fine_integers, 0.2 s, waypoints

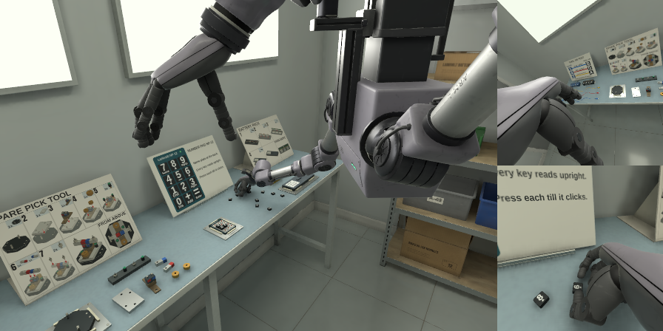R 438 -652 2, 45 22 -86, 32 -95 -8, 10, tips 15 29 109, 23 65 110, 5 43 74, -11 40 66, -27 38 60. L 411 317 631, 0 0 -100, -100 0 0, 96, tips 15 12 123, 26 -105 124, 5 -106 125, -16 -106 122, -40 -102 103. Base. Camera 306 742 759, 5 -92 -39, -100 -4 -3
43843,-65234,199,-28551,-4326,-7475,1036,1525,2864,10862,2250,6477,10950,500,4323,7397,-1129,3984,6561,-2703,3756,5981,41101,31659,63074,22214,-22213,7,9600,1503,1196,12309,2592,-10543,12444,500,-10619,12530,-1612,-10641,12165,-3973,-10205,10317,0,0,0

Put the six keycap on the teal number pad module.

43761,-65132,19,-28503,-4273,-7537,425,1524,3255,10860,2150,5977,10950,500,4305,7414,-1153,4018,6520,-2712,3767,5925,41056,31677,63052,22215,-22214,1,9600,1500,1194,12310,2592,-10539,12445,500,-10616,12531,-1612,-10642,12165,-3973,-10203,10318,4,1,0
